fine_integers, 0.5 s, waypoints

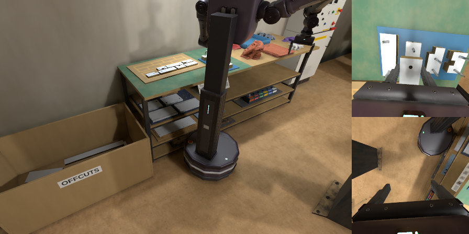R 302 -413 1137, 0 0 -100, 0 100 0, 110. L 536 305 966, -1 0 -100, -42 -91 0, 54. Base. Camera -1300 -498 1635, 65 46 -61, 57 -82 0
30186,-41326,113705,-5,-31387,-31,11000,53577,30494,96577,30666,-6707,-96,5399,0,0,0

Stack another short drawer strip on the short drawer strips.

30124,-41271,113736,-5,-31398,-19,11000,56370,28343,95756,30655,-6775,-40,4430,-18,1,0
